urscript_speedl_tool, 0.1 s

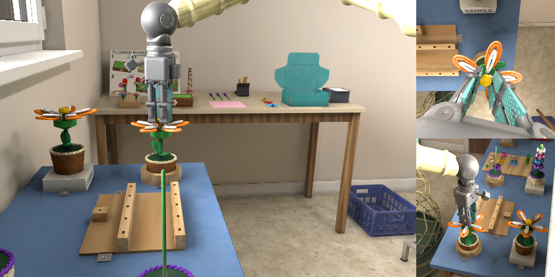R -118 205 938, 0 100 0, 17 0 98, 23. Camera 377, 1 27 96, 100 -2 0

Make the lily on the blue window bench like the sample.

speedl(in_tool([-0.010, -0.005, 0.029, 0.00, 0.00, 0.00]), a=5)
rq_move(233)
